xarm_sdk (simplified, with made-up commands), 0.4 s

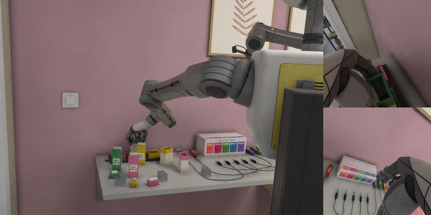R 611 93 455, 0 0 -100, 100 0 0, 104, tips 9 -10 133, 25 112 135, 7 113 135, -11 113 131. L 724 621 105, 30 14 -94, 42 -91 0, 52, tips 13 -15 134, 25 -84 135, 7 -84 135, -11 -46 60. Camera -765 304 563, 98 12 -17, 13 -99 5
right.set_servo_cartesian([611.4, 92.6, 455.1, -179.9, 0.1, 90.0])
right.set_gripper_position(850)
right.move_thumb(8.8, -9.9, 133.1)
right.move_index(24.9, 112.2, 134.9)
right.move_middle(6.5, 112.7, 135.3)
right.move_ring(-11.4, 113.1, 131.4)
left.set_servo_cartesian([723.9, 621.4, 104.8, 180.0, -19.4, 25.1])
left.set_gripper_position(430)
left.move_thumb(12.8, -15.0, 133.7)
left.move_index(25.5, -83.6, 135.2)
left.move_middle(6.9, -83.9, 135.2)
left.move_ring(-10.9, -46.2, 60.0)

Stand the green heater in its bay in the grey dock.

right.set_servo_cartesian([610.7, 92.4, 455.6, -179.9, 0.1, 90.0])
left.set_servo_cartesian([724.0, 620.9, 88.8, 180.0, -19.5, 25.1])
left.set_gripper_position(311)
left.move_thumb(12.8, -40.2, 129.7)
left.move_index(24.8, -71.4, 133.5)
left.move_middle(6.0, -71.7, 132.4)
left.move_ring(-10.9, -46.1, 60.2)
